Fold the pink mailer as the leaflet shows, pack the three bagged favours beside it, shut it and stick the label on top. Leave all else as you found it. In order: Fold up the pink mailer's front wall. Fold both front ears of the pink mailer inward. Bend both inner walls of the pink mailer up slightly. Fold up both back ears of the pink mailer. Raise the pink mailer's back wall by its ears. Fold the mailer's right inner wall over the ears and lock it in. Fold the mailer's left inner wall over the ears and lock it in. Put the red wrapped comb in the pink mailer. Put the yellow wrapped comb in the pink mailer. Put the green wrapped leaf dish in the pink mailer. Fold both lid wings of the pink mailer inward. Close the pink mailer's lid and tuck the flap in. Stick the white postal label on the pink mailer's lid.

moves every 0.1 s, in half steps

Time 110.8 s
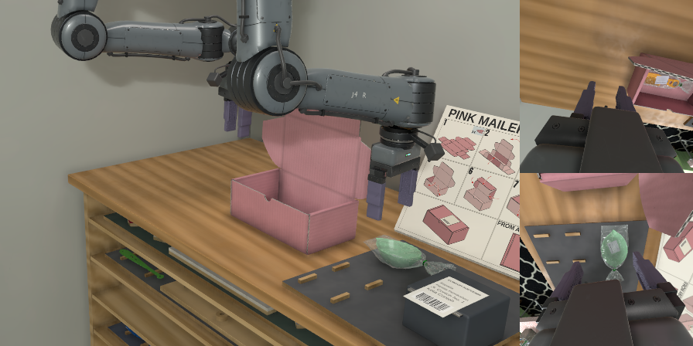C519 R569624549500600500570500572094e507552496 L491613637497600504564505424040e411552598

R537550487e551490475
R520534481500500500500
hold
hold
R498500499
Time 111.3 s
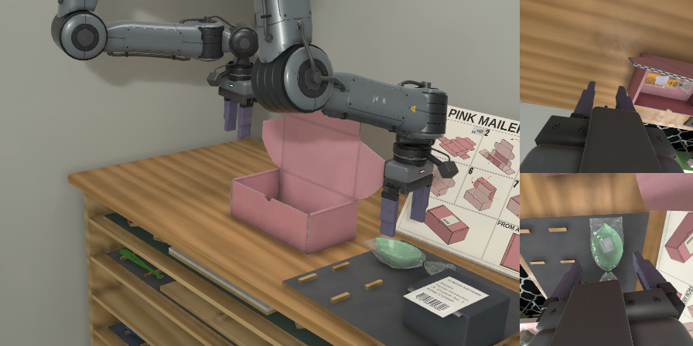C519 R574631547500600500570500572094e514551493 L491613637497600504564505424040e411552598

hold
hold
R495530509500506500500
R492558514500510500500
R493566509500508500500
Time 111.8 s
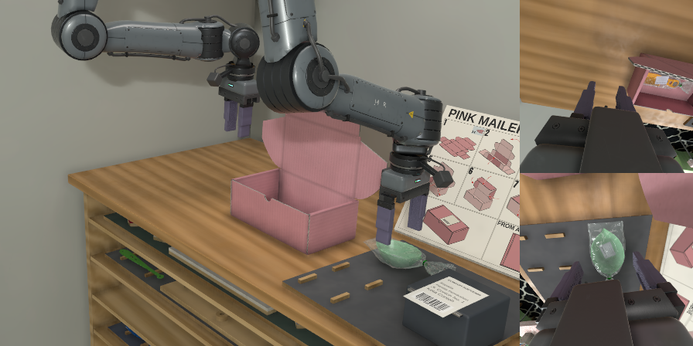C519 R573637549500600500573500569094e517550492 L491613637497600504564505424040e411552598

R499560502500502500496
R502548499
R500532500
R498516499
hold
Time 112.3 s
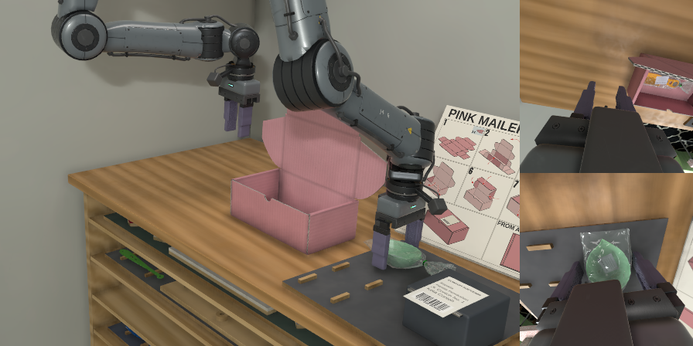C519 R572649549500600500573500568090e522549493 L491613637497600504564505424040e411552598

R502500501
R502500501500502500496
hold
R498500499500500500496
hold
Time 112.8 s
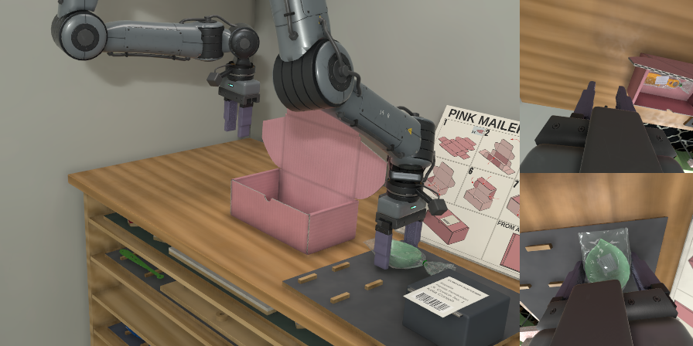C519 R573649549500600500574500568082e522549493 L491613637497600504564505424040e411552598

R500500500500500500496
R500500500
R500500500500500500496
hold
R500502500500500500496
hold
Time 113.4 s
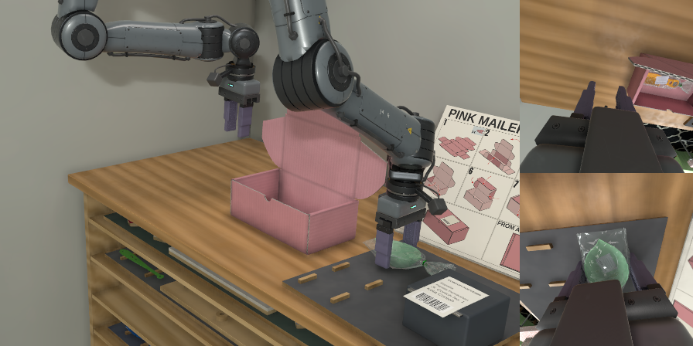C519 R573649549500600500574500568075e522549493 L491613637497600504564505424040e411552598

R500496500500500500496
R499466502
R499432502
R498414499
R497412497e449512519
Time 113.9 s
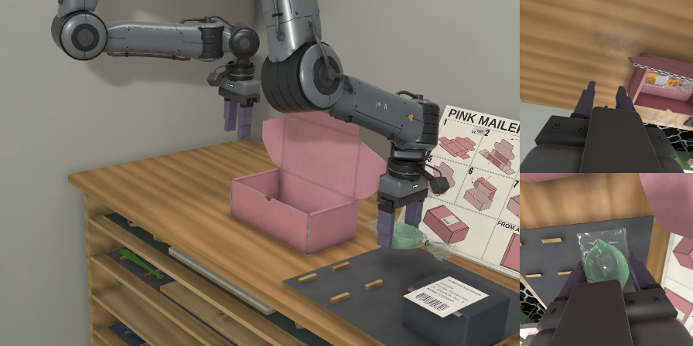C519 R572636549500600500574500568075e516550491 L491613637497600504564505424040e411552598

R490422493
R476440489500502500500
R463464490500506500500
R451488497498510501500
R436498528498508501500
